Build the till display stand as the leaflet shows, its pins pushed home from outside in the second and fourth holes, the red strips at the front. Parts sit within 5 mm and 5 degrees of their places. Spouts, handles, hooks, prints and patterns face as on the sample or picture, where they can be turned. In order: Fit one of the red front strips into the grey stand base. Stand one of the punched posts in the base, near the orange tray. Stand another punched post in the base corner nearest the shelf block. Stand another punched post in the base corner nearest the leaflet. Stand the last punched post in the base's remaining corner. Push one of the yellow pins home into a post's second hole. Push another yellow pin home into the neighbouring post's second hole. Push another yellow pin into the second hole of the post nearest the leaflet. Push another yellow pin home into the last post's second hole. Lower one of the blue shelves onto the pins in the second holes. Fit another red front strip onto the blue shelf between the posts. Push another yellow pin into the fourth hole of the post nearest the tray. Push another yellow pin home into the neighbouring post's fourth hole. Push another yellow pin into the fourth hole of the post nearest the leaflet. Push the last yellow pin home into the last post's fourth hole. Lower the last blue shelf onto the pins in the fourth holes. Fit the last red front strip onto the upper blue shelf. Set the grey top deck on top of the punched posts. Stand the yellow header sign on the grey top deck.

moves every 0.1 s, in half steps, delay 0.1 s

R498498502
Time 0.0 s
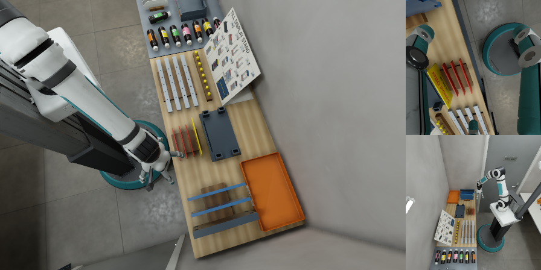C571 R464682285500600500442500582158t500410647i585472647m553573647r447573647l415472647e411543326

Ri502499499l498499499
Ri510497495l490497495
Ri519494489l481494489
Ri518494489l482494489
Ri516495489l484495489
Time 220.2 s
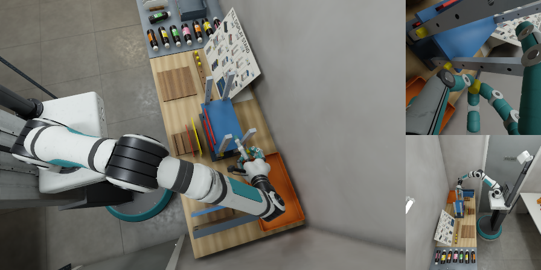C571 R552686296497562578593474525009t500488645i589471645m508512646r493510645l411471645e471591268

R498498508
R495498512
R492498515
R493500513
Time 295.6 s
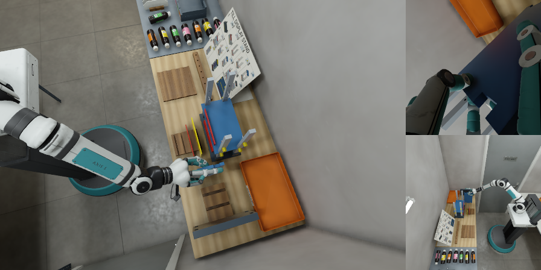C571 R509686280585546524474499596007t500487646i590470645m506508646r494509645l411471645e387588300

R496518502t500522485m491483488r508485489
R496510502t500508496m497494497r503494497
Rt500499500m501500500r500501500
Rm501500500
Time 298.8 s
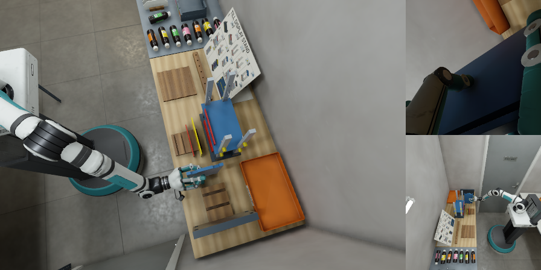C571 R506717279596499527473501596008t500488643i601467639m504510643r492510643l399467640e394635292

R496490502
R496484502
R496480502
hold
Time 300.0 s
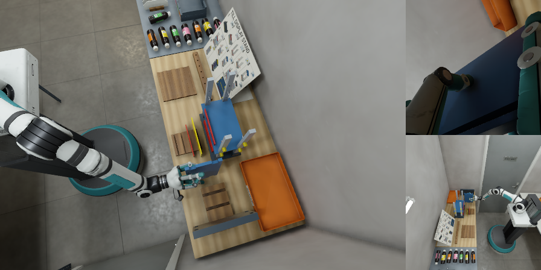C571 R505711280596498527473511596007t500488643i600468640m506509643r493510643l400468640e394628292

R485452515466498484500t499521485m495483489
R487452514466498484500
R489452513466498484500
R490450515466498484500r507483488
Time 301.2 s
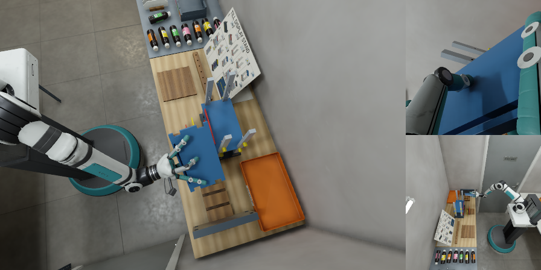C571 R499679290593491534487581557008t500488643i600468640m506509643r493510643l400468640e390599296

R486422530468504483500
R489418535468504483500t499521485m497482489r506483488
R496416543468504483500
R513424554469506485500
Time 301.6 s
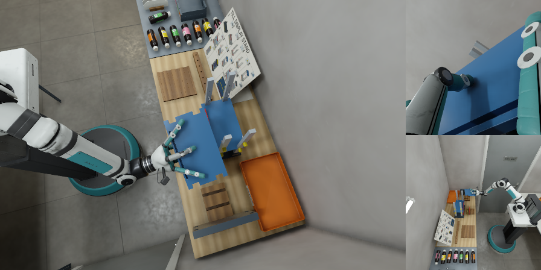C571 R497660297593488534500595532008t500488643i600468640m506509643r493510643l400468640e385582303

R535438570472506490500
R555458577476506497500
R565472579479506502500
R569482579483506507500t499521485m498482490
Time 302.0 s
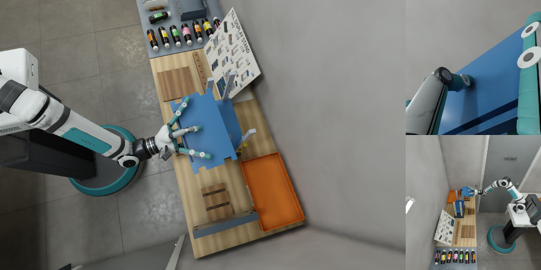C571 R504649310594489533506599514008t500488643i600468640m506509643r493510643l400468640e384577311

R571486578485506510500
R570494576486506512500
R565502572486506512500
R552508559489506513500
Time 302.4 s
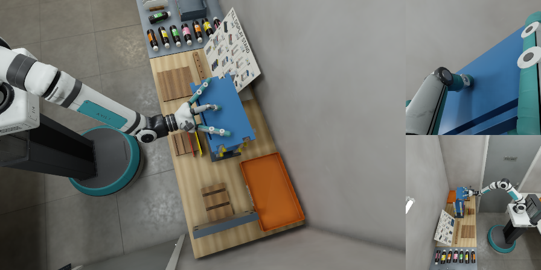C571 R520648327596500530500600502008t500488643i600468640m506509643r493510643l400468640e387577322

R535512540492504511500
R516506521497502506500
Rt499521484m499482490r505483489
hold
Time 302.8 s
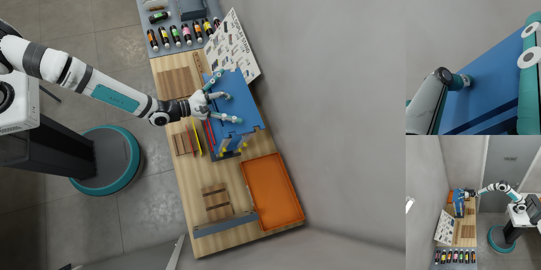C571 R529650336596509527492600496008t500488643i600468640m506509643r493510643l400468640e390579328

hold
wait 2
R499498498
R498498496499500498500
hold
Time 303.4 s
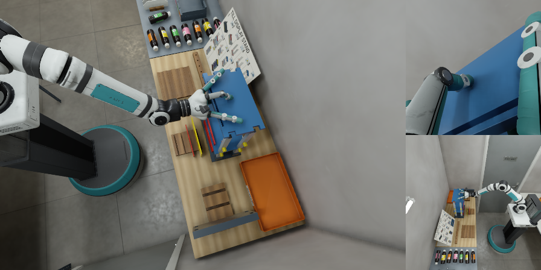C571 R529650336596509526492600496008t500488643i600468640m506509643r493510643l400468640e390580328

Rt499522484m500482491
hold
hold
hold
R497498499499502498500
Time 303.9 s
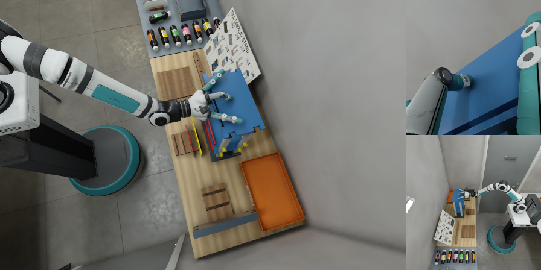C571 R529651336596509526492600495008t500488643i600468640m506509643r493510643l400468640e390580328

R496502500498504496500
R496504500498504496500
R497504499
R497506499499500498500t499522483m501482490r504482489
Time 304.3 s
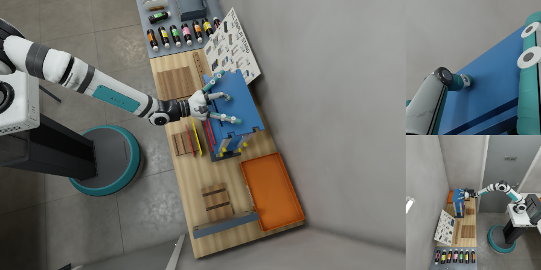C571 R529652336597507524494600494008t500488643i600468640m506509643r493510643l400468640e391581328

R497508499
R497508499
R497510499501500497500
R496512500
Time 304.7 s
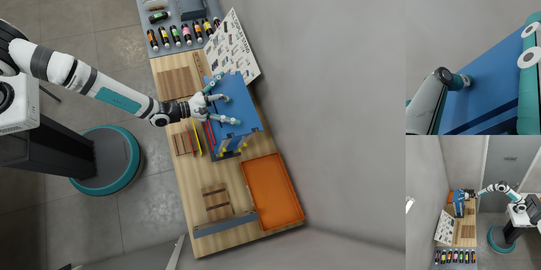C571 R529654336597507524495600494008t500488643i600468640m506509643r493510643l400468640e392582328

R495508507501500497500
R493498513
R494498510503500501500
R497502504504500503500t499522483m502482491r503482489
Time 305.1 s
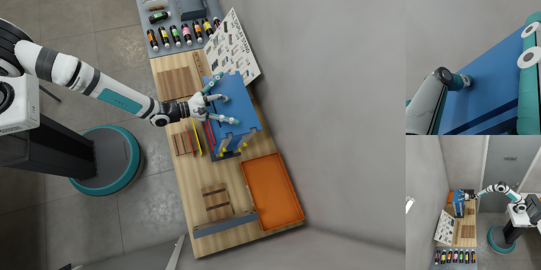C571 R528656337597505524496600495008t500488643i600468640m506509643r493510643l400468640e393583329

R497504499507500501500
R497504499509500495500
R496504497507500492500
R496506497504500491500
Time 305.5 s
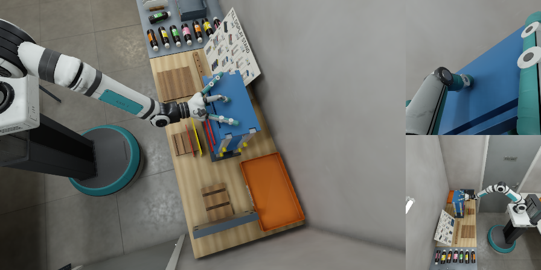C571 R528658337597503525497600500008t500488643i600468640m506509643r493509643l400468640e393584329

Rt499523483
R497498499500500496500
hold
hold
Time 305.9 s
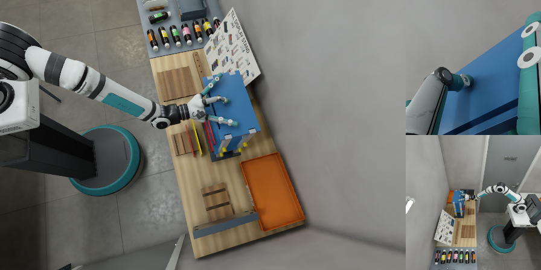C571 R528658337597499525501600501008t500488643i600468640m506509643r493510643l400468640e395587328

R497506499
R497520499
R497540499t499523482m503482491
R497552499t499523482
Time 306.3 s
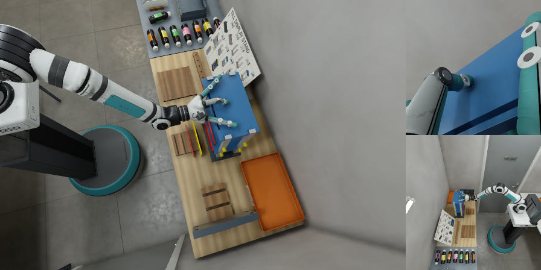C571 R528662337597499525501600501008t500488643i600468640m506509643r493509643l400468640e396589328

R497560499t499523482
R497560499500500500500t499523482
R497562499t499523482
R497556499t499523482r502482489
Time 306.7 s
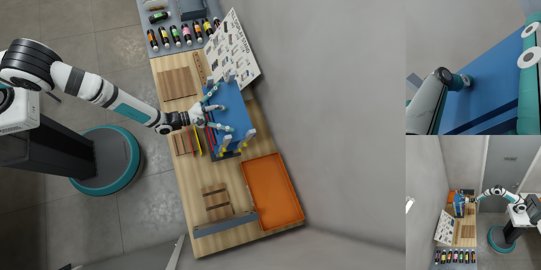C571 R528677337597499525500600501008t500488643i600468640m506509643r493510643l400468640e401600328

R497548499t499523482
R497538499t499523482
R497526499t499523482m504482491
R496518500t499518488m500487494r505488493
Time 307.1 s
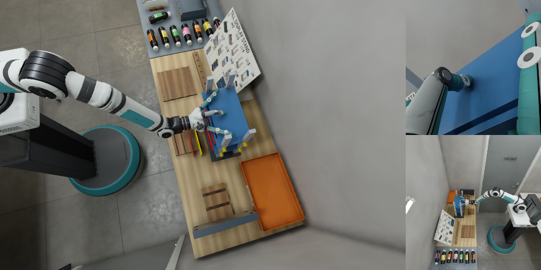C571 R528686337597499525500600501008t500488643i600468640m506509643r493510643l400468640e403607327

R497508499t500506496m501495498r501495497
R497502499501500502500t500499500m501500500r499500500
Rm501500500r499500500
Rt500500499m501501500r499501500
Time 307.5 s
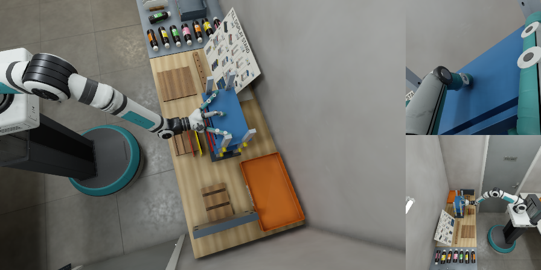C571 R528688337597500525500600502011t500485644i600468640m507510644r492510644l400468640e403609327

hold
Rt500500499m501502500r499502500
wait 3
Rt500501499
hold
hold
R500496496499496498500
R499494489499492498500t500502499
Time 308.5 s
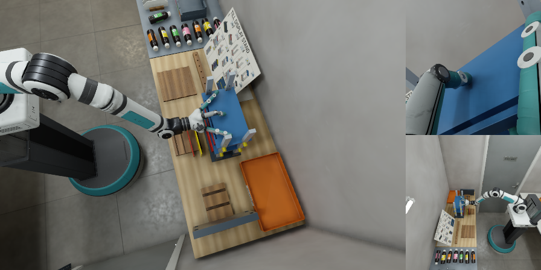C571 R528688337597500525499600502015t500483643i600468640m508512644r491512644l400468640e403609327

R494492485499484498500
R488490486497474499500
R477492487498466501500
R467494493500462500500t500500501
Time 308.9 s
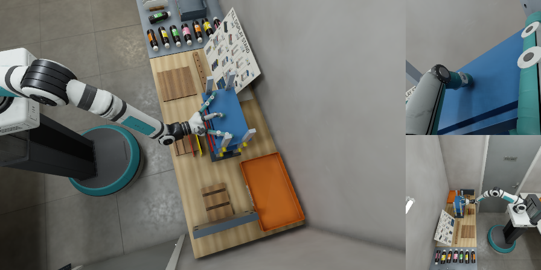C571 R527687335593500536500600500015t500485643i600468640m508513644r491513644l400468640e403610322

R455498497500464500500m500498499r500498499
R450500500500468500500
R446498497499484503500
R444496493497500504500m499498499r500498499
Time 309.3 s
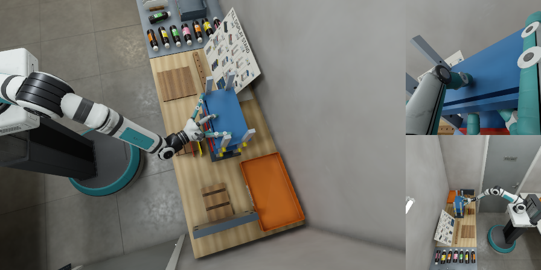C571 R518687334581500558500600500015t500485644i600468640m509513644r491513644l400468640e401611314

R443494492496510505500r500499500
R446494492495516507500
R449494493498518510500i501500499m500499500r500501500l499500499
R453496498504518512500t500496503i513495489m503503503r498504503l487496489
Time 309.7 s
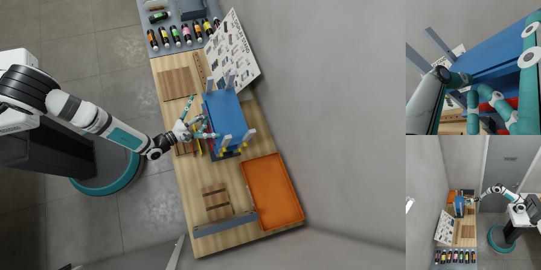C571 R505687332585506552494600497014t500485644i600468640m508512643r491512644l400468640e397597314

R457504505517520516500t500497503r498503503
R459512513532524522500t500502499i511496491m499499500r501499500l489496491
R459516517540526524500t500500501i505498495m500501501r500500501l494498494
R458518520544528527500t500501500m499500500r501499500
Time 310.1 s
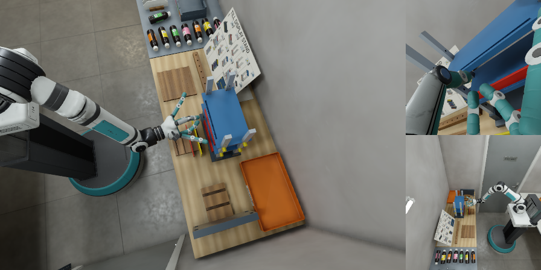C571 R498688333591510541483598512019t500483646i611464631m510514646r489514646l391465633e395591317

R458518520546530527500t500507497i499500501m496495497r504495497l500499500
R458520520545532526500t500500501i501500499m500500501r500500501l498499499
R458518520544532527500t500502499i499500501m499498499r501498499l500500501
R458520520544530527500t500506497i497501503m497495497r504495497l503501503
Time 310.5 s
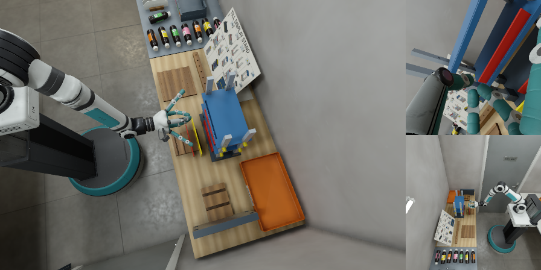C571 R489693336595518525472583548011t500487644i612463630m508511645r492511645l388463630e394586325

R458518520544530527500t500498501i502499498m501501501r499501501l500500499
R458520520545532526500i502500498
R458520520545532526500
R458520520544532527500i502500498l498499498
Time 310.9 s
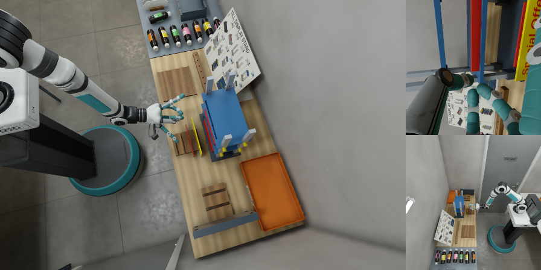C571 R480698340594531511473556579013t500486645i611464631m508511645r491512646l390464632e391581334

R458520520544532527500i503499497l498499498
R457520521543532525500
R457520521543532525500l496499496
R457518521543534525500
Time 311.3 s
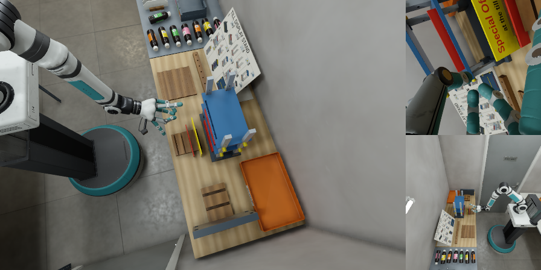C571 R471703345588547501487522597016t500484646i611464631m509513646r490513646l391464633e388576341

R458520520543534525500
R458520520543534525500
R457520521543534525500
R457520521543536525500
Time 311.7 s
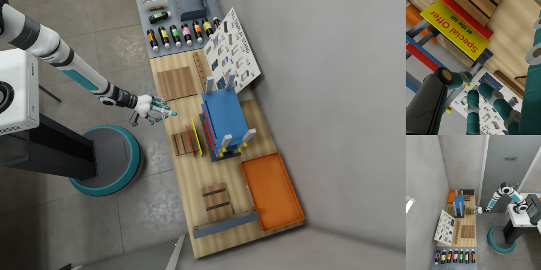C571 R462709349578563498512489599016t500484646i611464631m509513646r490513646l391464633e384572346

R457520521541536526500
R458520523541536526500
R458520523541538526500
R456520524539540527500
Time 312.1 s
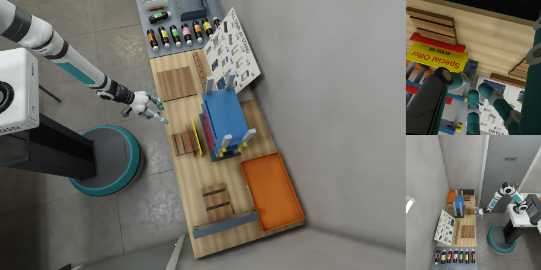C571 R452714355564577500542465584016t500484646i611464631m509513646r490513646l391464633e381569348

R457518525536540526500
R458518527534540525500
R458520527532542526500
R458518527529542525500
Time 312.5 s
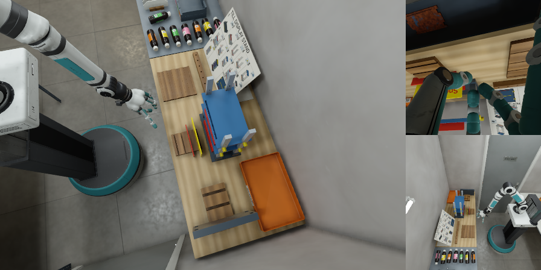C571 R442719361549587505571456555016t500484646i611464631m509513646r490513647l391464633e379568350

R465514523525536521500
R474510516516526514500
R486504508508514507500
hold
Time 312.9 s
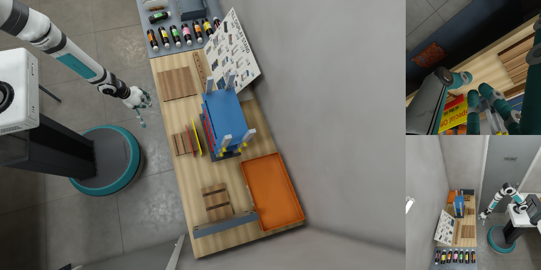C571 R435722366538592510588461527016t500484646i611464631m509513646r490513647l391464633e379568351

R499498498501500502500
hold
R499498498500500500500
hold
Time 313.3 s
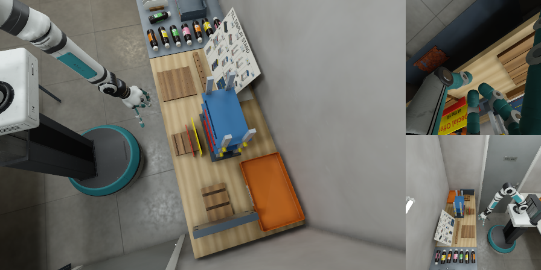C571 R434723366536593510589462524016t500484646i611464631m509513646r490513647l391464633e379568351

hold
hold
B503495500
B507485500
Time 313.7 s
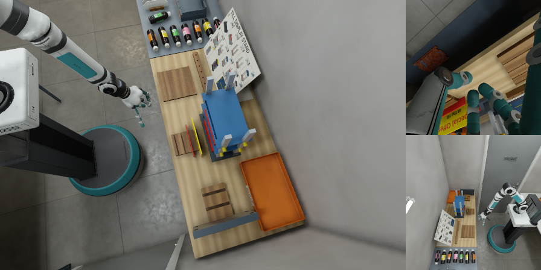C571 R434722366537593510589462524016t500484646i611464631m509513646r490513647l391464633e379568352

B512474500
B516465500
B521457500
R499500498 B524450501
